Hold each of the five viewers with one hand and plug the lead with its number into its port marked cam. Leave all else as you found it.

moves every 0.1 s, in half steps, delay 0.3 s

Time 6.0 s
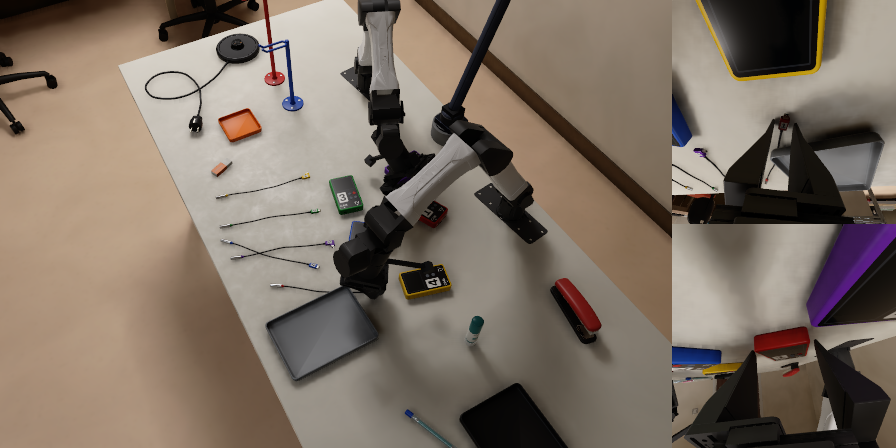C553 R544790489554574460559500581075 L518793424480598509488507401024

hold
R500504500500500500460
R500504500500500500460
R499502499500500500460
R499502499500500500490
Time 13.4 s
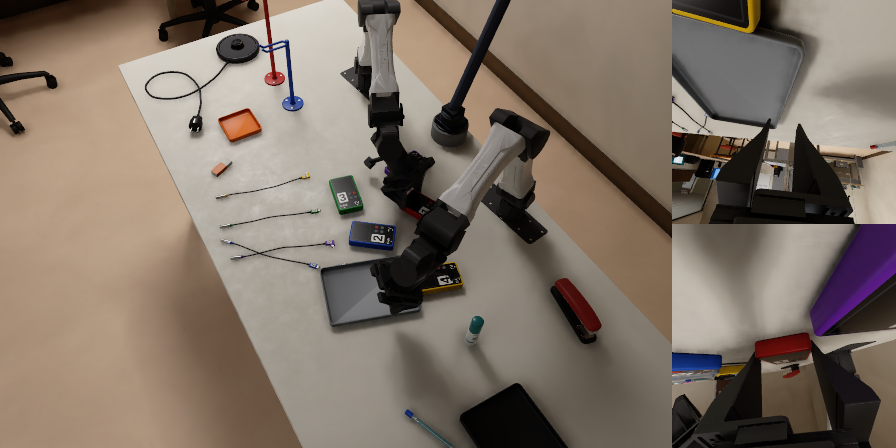C553 R543791489555574460559501581064 L525783408449586496517505402034

hold
L496514504501502501500
L494526508
L495530507
L496528504
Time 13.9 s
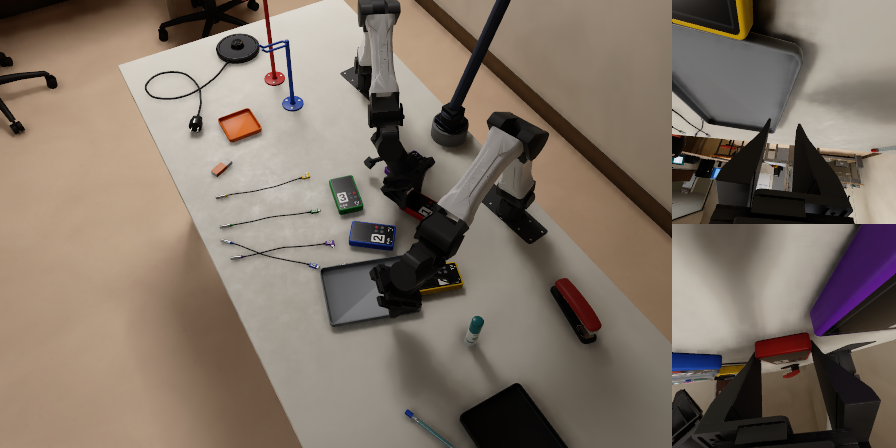C553 R543791489555574460559501581064 L525785408449586495517505402034

L497526503
L497522503
L497516503
L497510503
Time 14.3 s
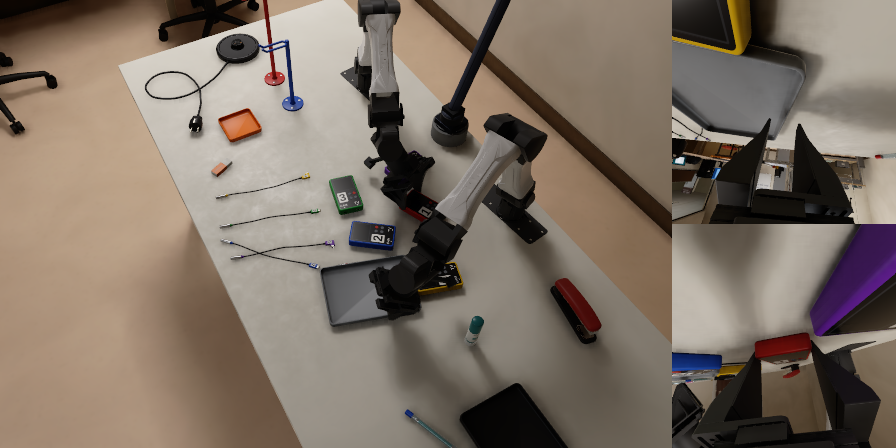C553 R543791489555574460559501581064 L525790409448586496516505401034

L497506503
hold
hold
L499502501501500501466
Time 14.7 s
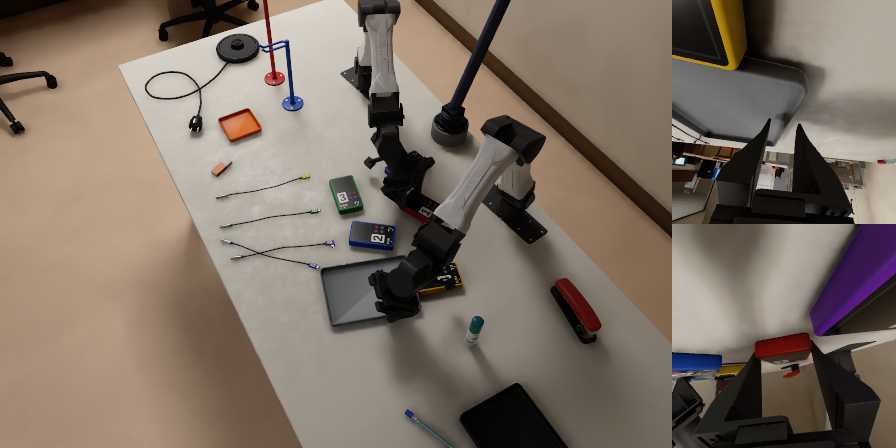C553 R543791489555574460559501581064 L524792410448586496516505401034

hold
hold
hold
R500502500500500500500
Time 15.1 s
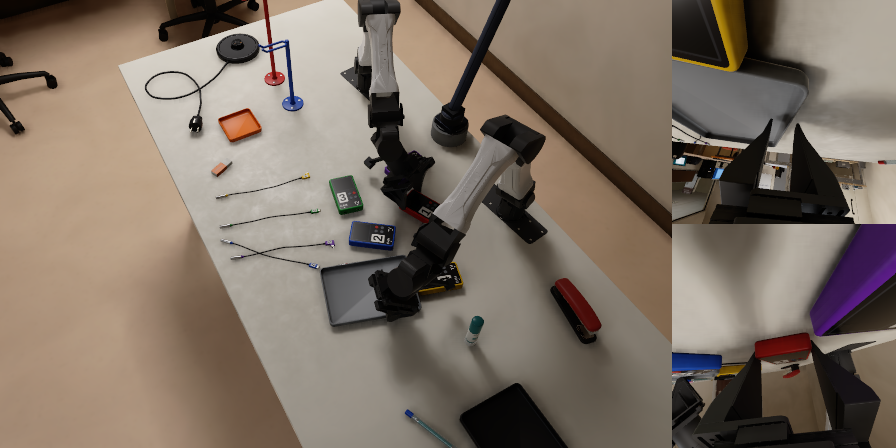C553 R543791489555574460559501581064 L524792410448585496516505401008

hold
L499502501
hold
hold
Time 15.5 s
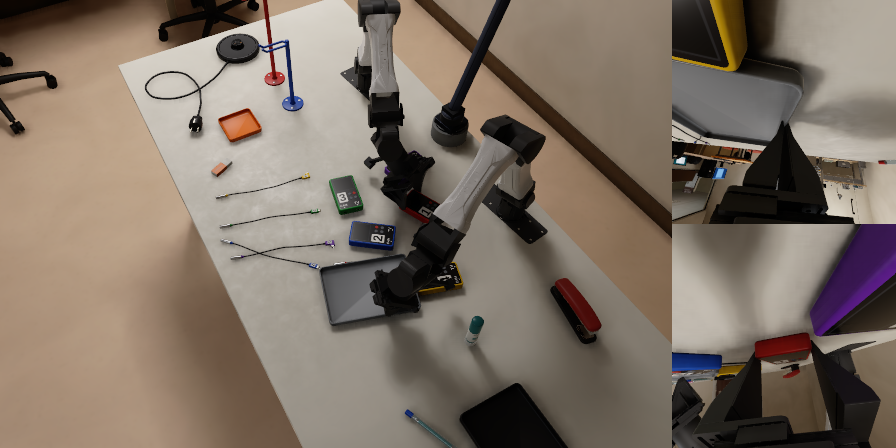C553 R544791489555574460559501581064 L524792410448585496516505401002

L497492500
L496480498500498500500
L496472498
L493468498
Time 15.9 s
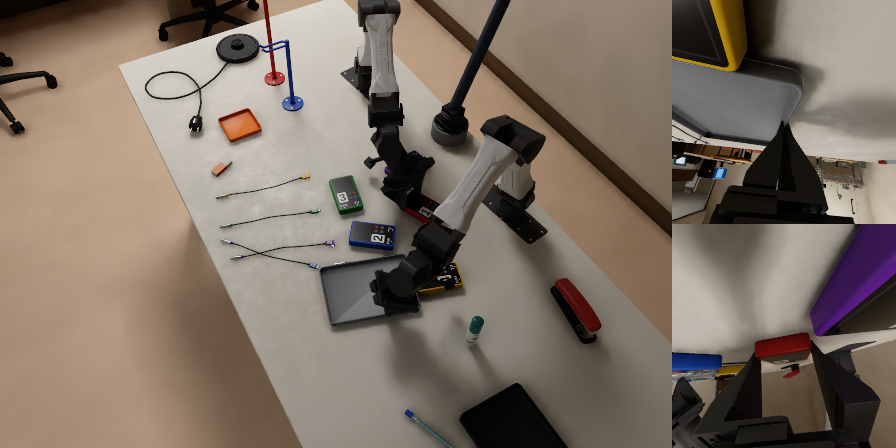C553 R544791489555574460559501581064 L524792410448585496516505401002

L492468500
L489472499
L492480500
hold
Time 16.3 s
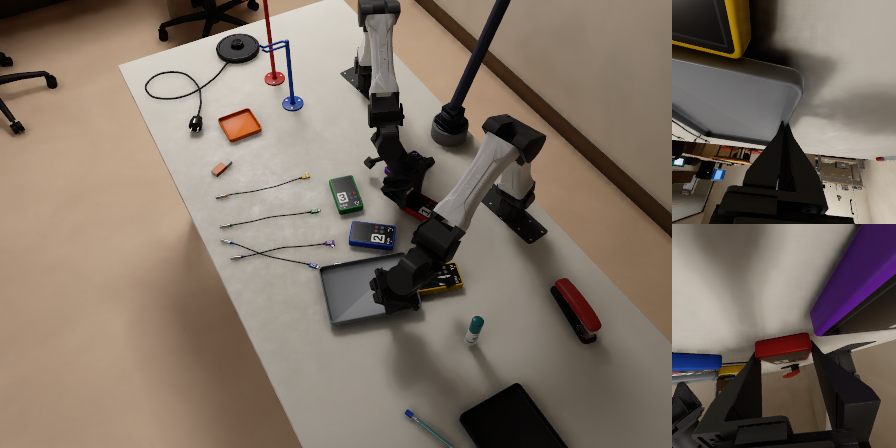C553 R544791489555573460559501581064 L524788409449586496516505401002

L496492501
hold
L493494498501498501500
L481496485500494500500
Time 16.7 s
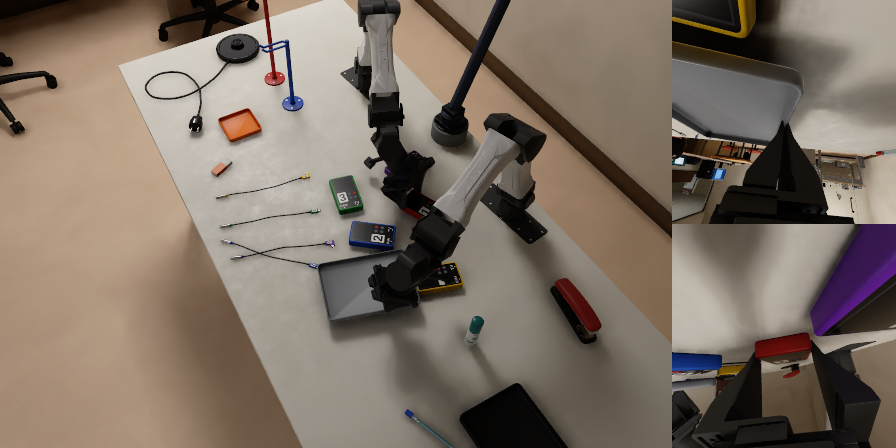C553 R544791489555573460559501581064 L523786409449586496516505401002

L465498467501488499500
L446500446501478499500
L430500431501472499500
L425506425499468499500
L429512427499468499500
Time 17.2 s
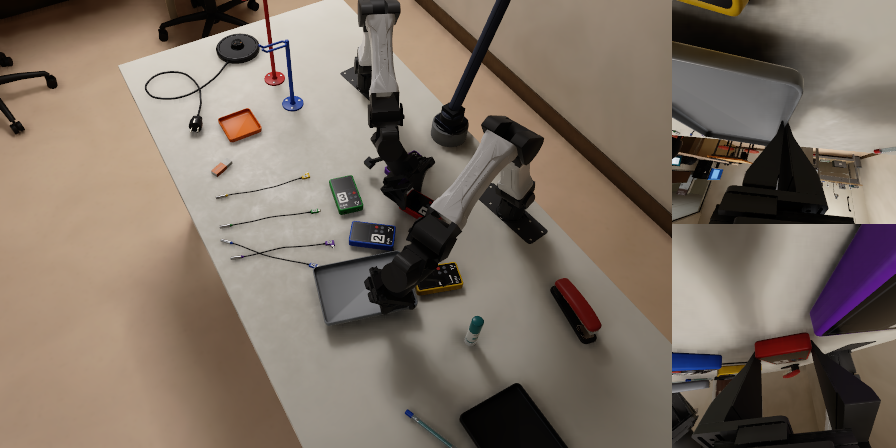C553 R544791489555573460559501581064 L519785405450587493521505402002

L439520442499470501500
L451524458498478504500
L467528476498486504500
L478530485
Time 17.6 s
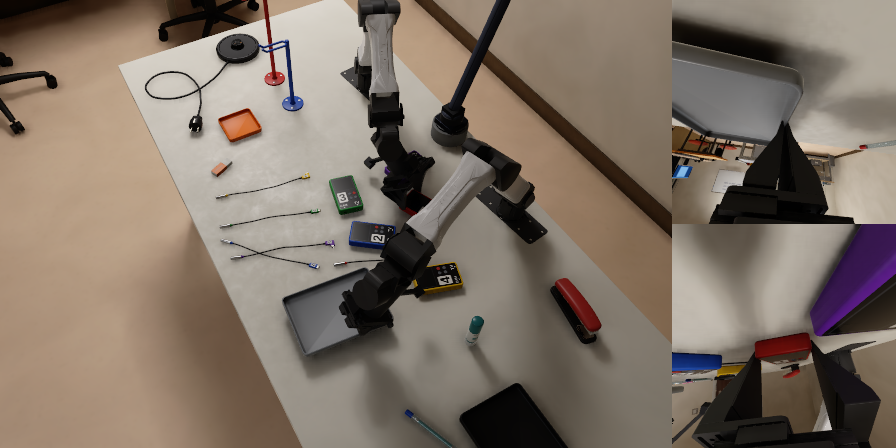C553 R544791489555573460559501581064 L507787391455588484540503408002

L486526491
L492522497
L494512500
L500514503501498501522
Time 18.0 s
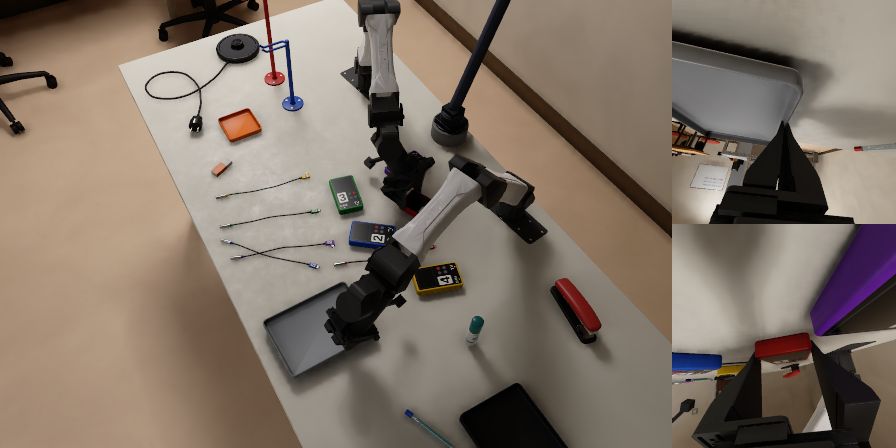C553 R544791489555573460559501581064 L502792387456587480547503412002

L501512504
L500508506
L497500511
L497496511
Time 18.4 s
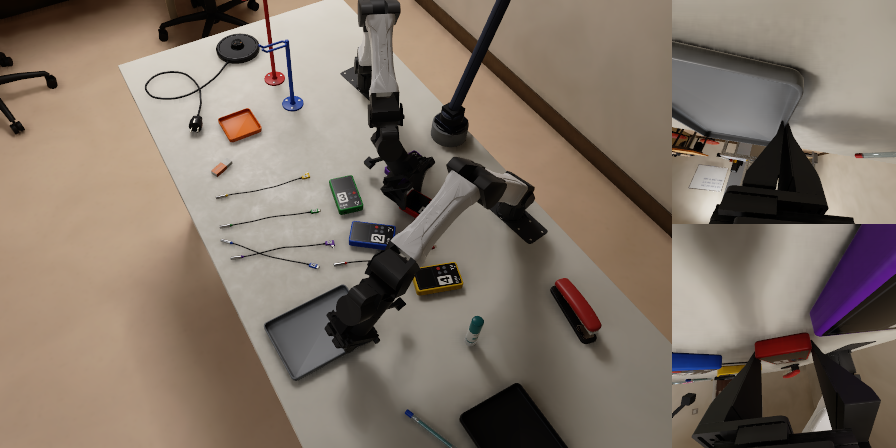C553 R544791489555573460559501581064 L502793386455586477547502412019

hold
hold
hold
L499476501503500500500
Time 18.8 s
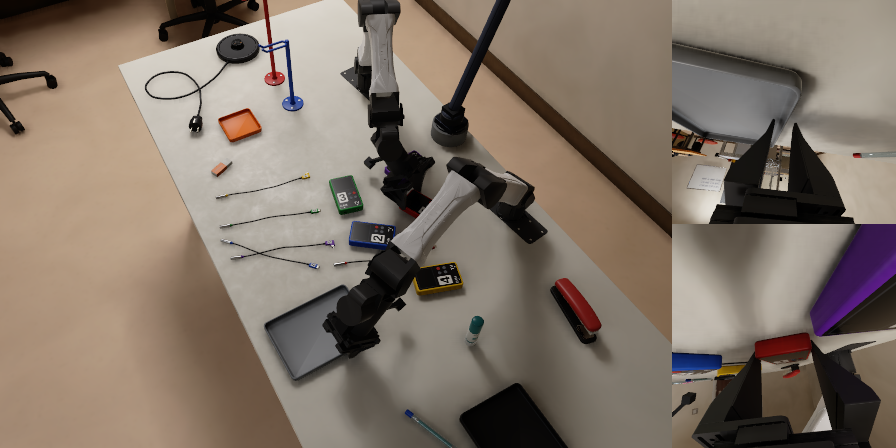C553 R544791489555573460559501581064 L502793387455586478547502412024

L500454506504500499500
L509436540508504490500
L526434579514508479500
L542448610517510471500
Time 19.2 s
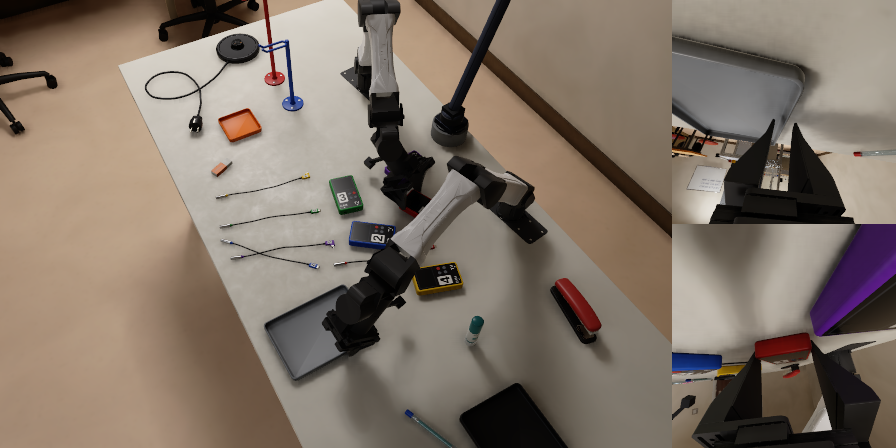C553 R544791489555573460559501581064 L502789387456587479547502412024

L557474623519510467500
L571492630520512463500
L581498629519514461500
L587500629518514460500
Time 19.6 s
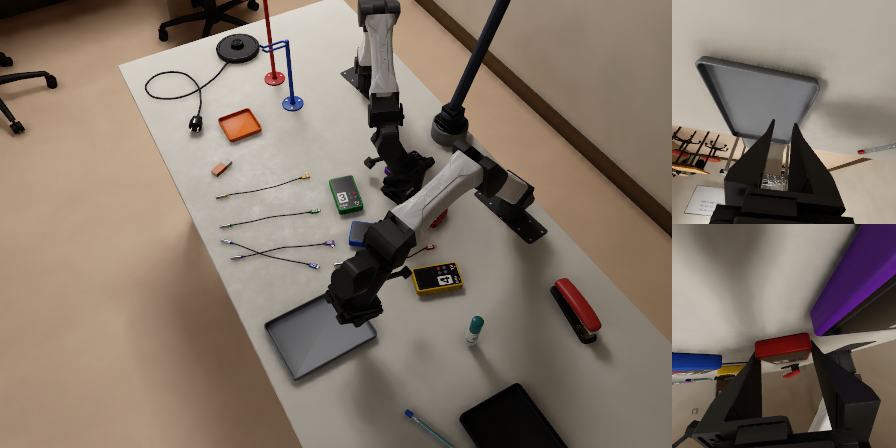C553 R544791489555573460559501581064 L508780405469595490542504409024

L588500622515514460500
L597494617514514458500
L603486609512514460500
L609480603512514460500
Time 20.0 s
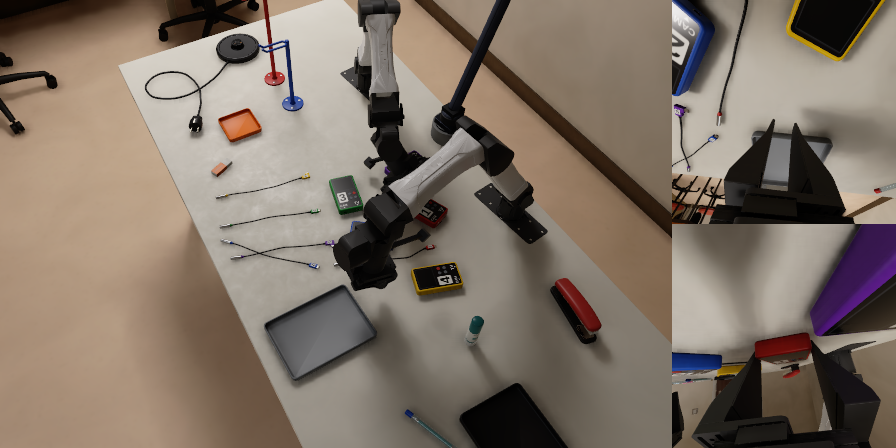C553 R544791489555573460559501581064 L524780428493600503534505406024

L607480592511516461500
L597492574507514466500
L576508555504510475500
L547526531502506485500
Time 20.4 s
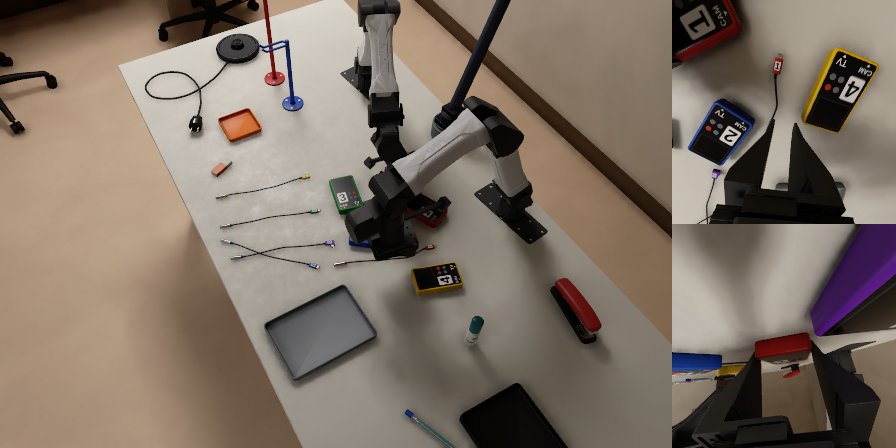C553 R544791489555573460559501581064 L543778448519598510526505403024

L523534511
L506526500
hold
hold
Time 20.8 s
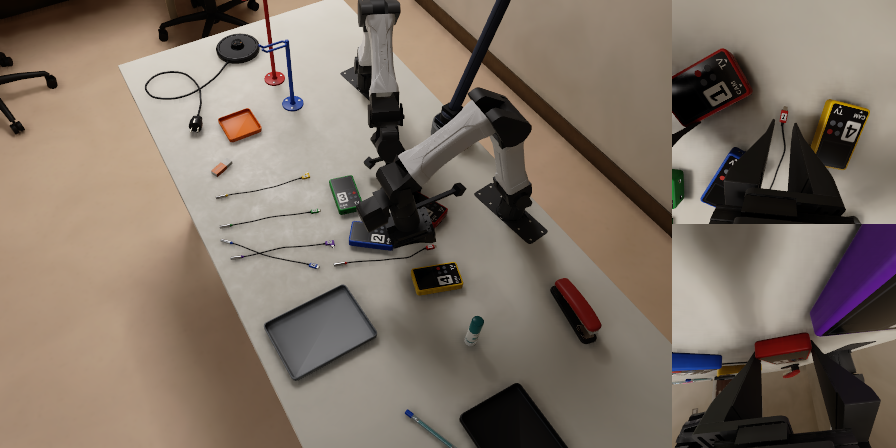C553 R544791489555573460559501581064 L554781455531594511521505402024

hold
L506516500501498499500
L511530501
L508536500501498499500
L504534499
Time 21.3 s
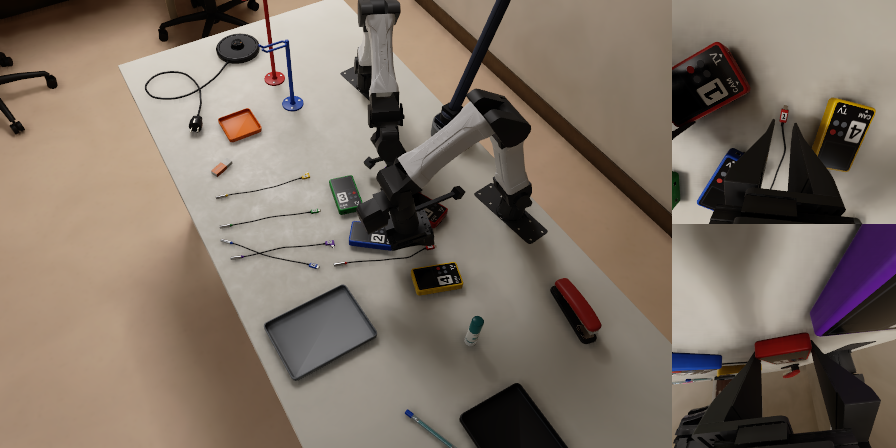C553 R544791489555573460559501581064 L554783455531594511521505402024

L501528499
L501520501
L501512501
hold
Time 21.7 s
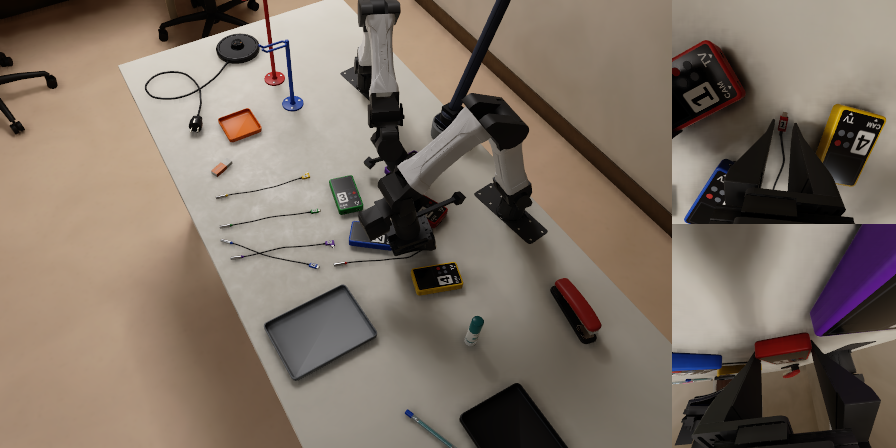C553 R544791489555573460559501581064 L555789455532594512523505403024

L500506500
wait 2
L497500500
L497498500501498499500
L497502500
L497506503
L498506504
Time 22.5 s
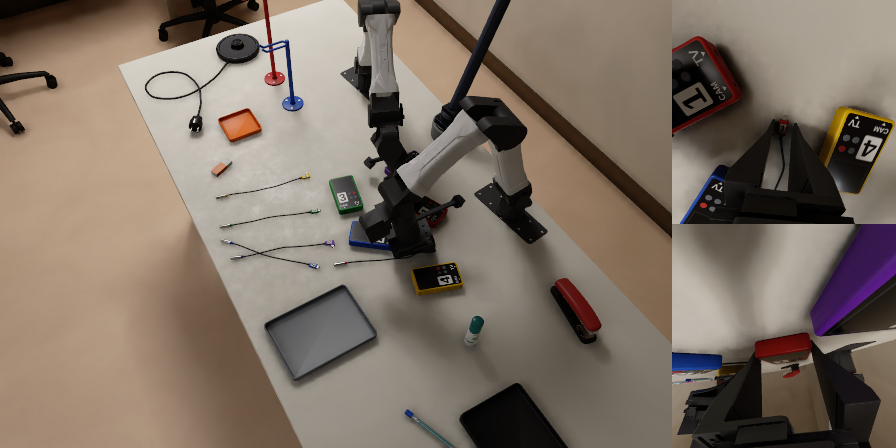C553 R544791489555573460559501581064 L555790455532594512523505403024

L499506501500498500476
hold
hold
hold
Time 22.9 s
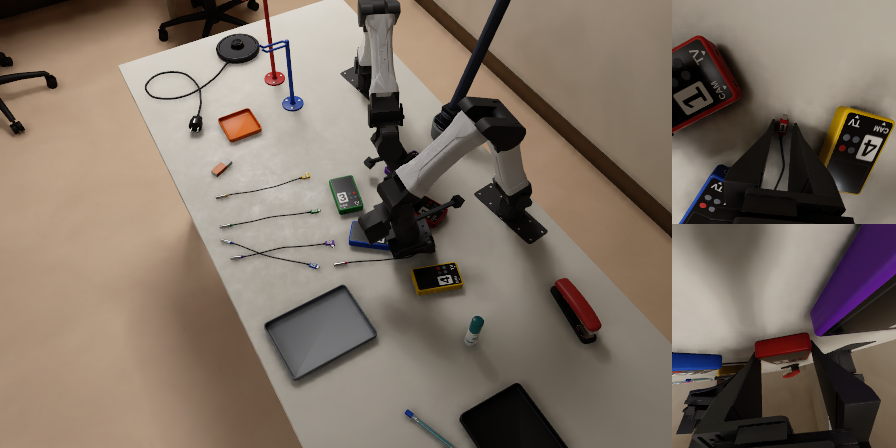C553 R544791489555573460559501581064 L555790455532594513523505403024

hold
hold
R500474497499500499500 L486480494495500510500
R502442496497500500500 L474452486490502519500
R497404503497508506500 L463410480483504532500
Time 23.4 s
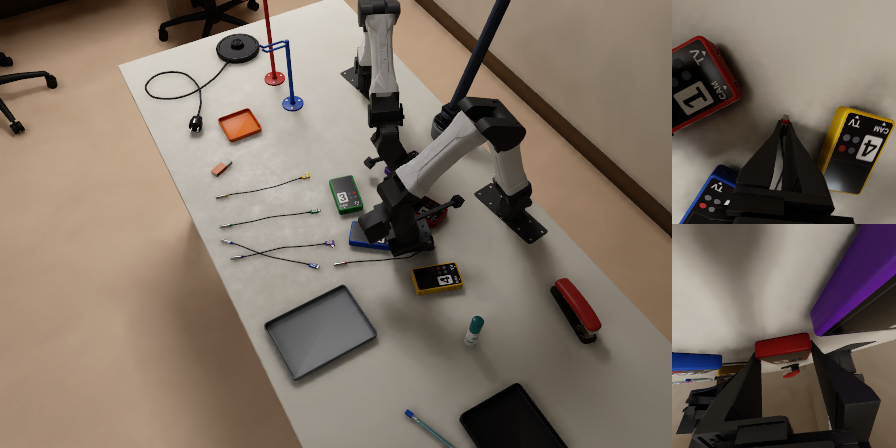C553 R544791489555573460559501581064 L555790455533594513523505403010

R488382514496518514500 L461382478481504539500
R477374534496530525500 L467360478477504543500
R469380552494538532500 L477356486478502541500
R458388567491546535500 L489354499482496543500
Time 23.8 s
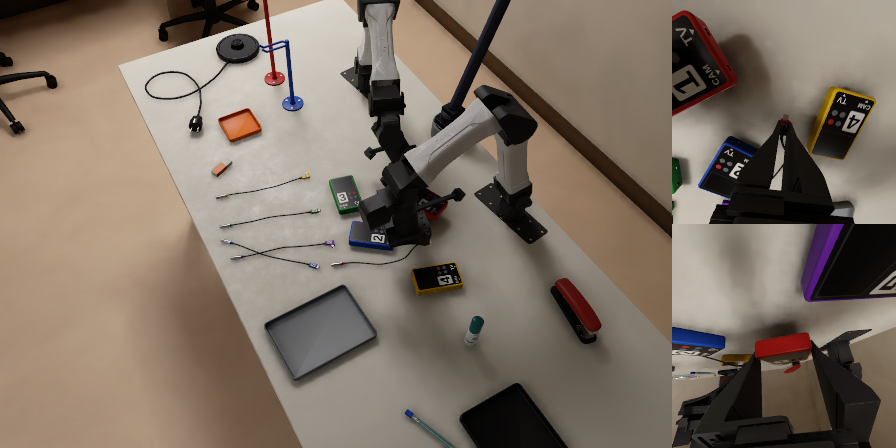C553 R542777490549576457563503578064 L549776452514599503521500402010

R449394572487550533500 L495356515486488545500
R444400578481552530500 L494368538500470545500
R438404583477552529500 L486386556518454543500
R433406584475552526500 L473418565535444536500
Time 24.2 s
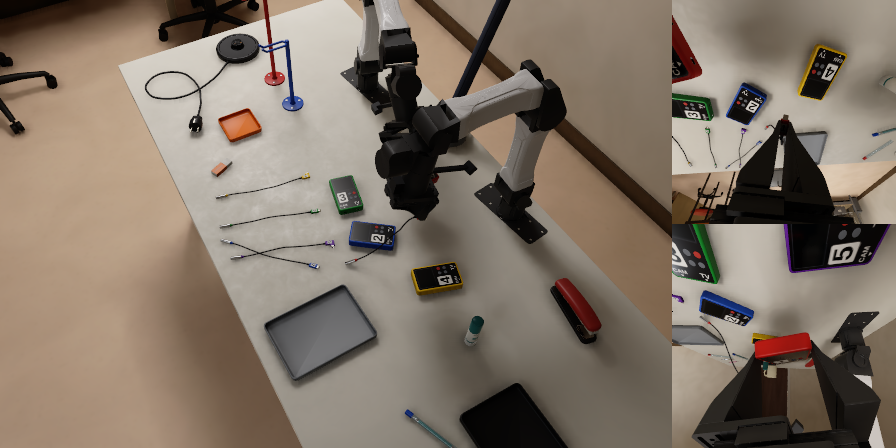C553 R535756502518581444579522557064 L544750451485598491524495403010

R431410578473552524500 L458446564548438524500
R439422563473546521500 L444470561557436513500
R451436541475538517500 L435484553563436505500
R470460508482522510500 L431492546565436498500
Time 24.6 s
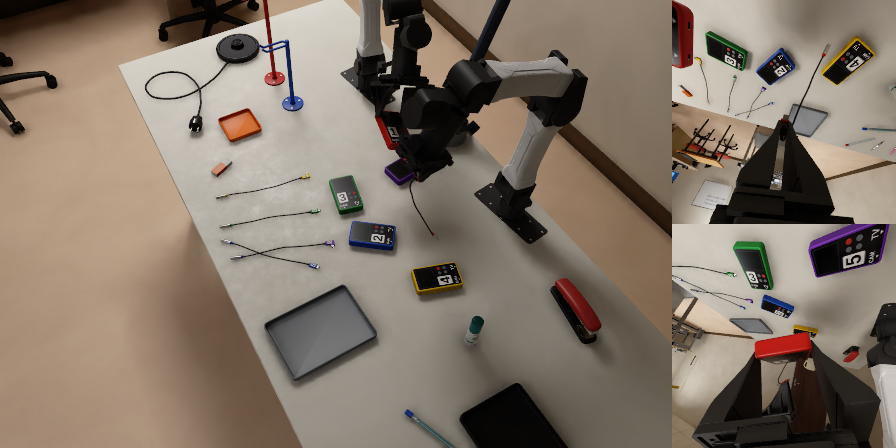C553 R523739518484573433587543525064 L539733461463593499554520418010

R484480479490510504500 L428492543564438493500
R494490473 L428490543564440488500
L431486543563442486500
L444486548552454486500
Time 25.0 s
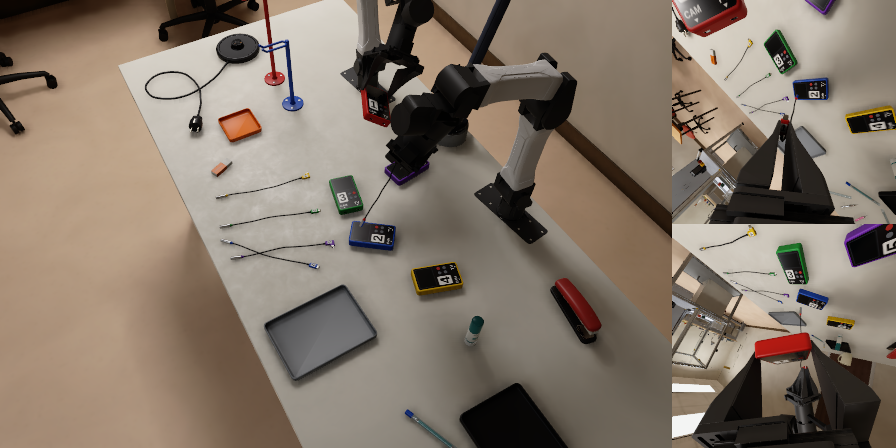C553 R517732522467564431586551506064 L527731471460589521580545461010

R500492492 L460490552537468488500
L477496553522484491500
L489500548
L494500532
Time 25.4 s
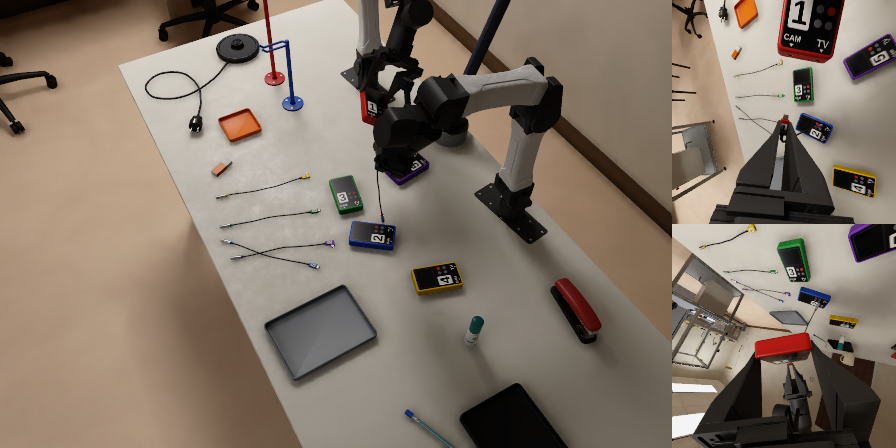C553 R516731520467564431586551506064 L517728480459583538590543503010

hold
L498500504500498500500
hold
hold
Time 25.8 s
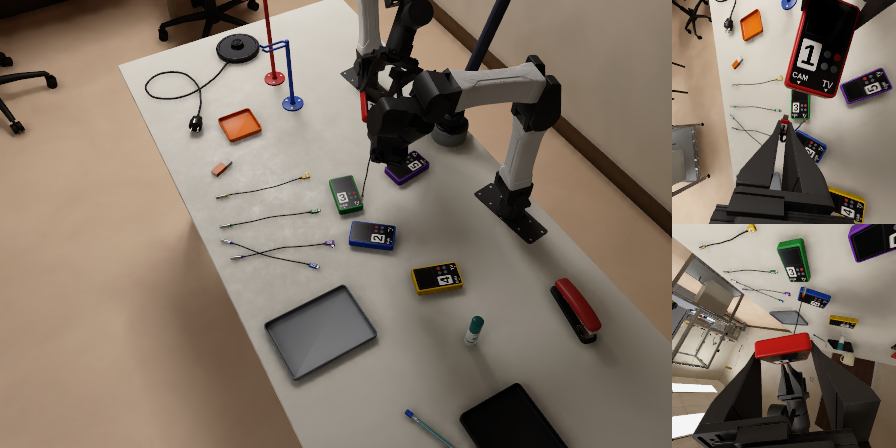C553 R516731520467564431586551506064 L516729486460582540591541507010

hold
hold
hold
hold
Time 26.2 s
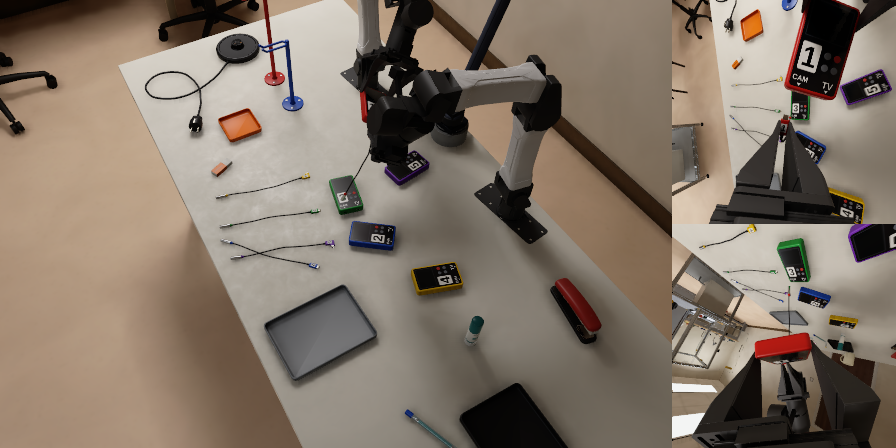C553 R516731520467564431586551506064 L516729486460582540591540507010

hold
hold
hold
hold
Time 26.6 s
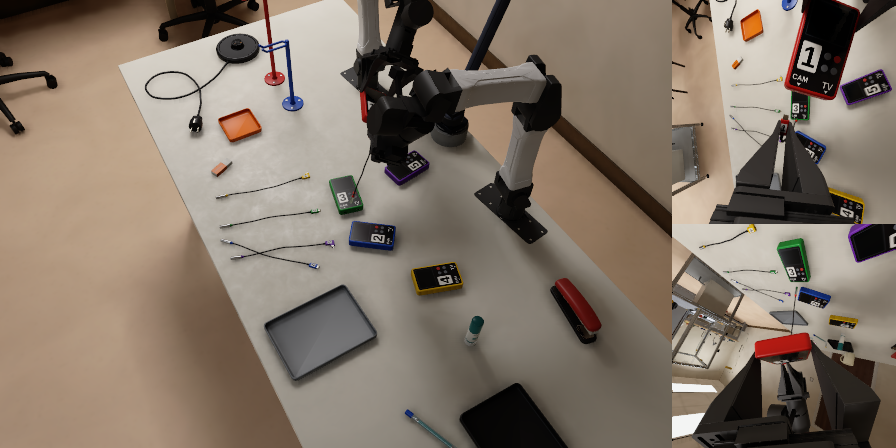C553 R516731520467564431586551506064 L516729486460582540591540507010

hold
hold
hold
hold
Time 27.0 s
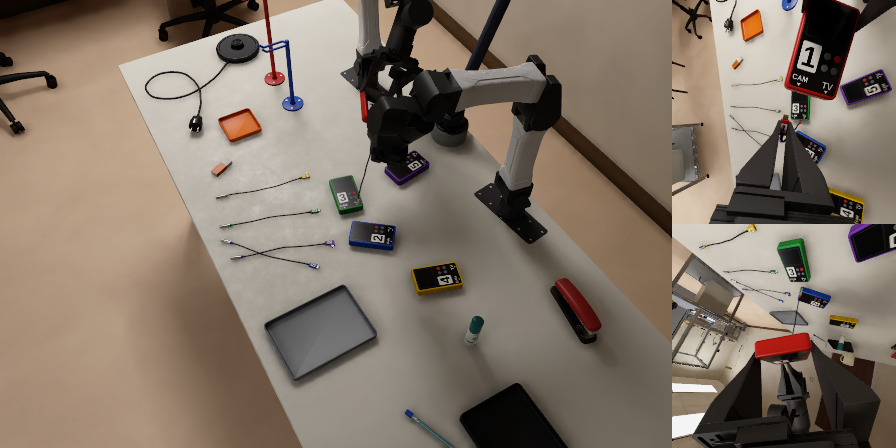C553 R516731520467564431586551506064 L516729486460582540591540507010

hold
L499500511
L500502524499498501500
L500502527
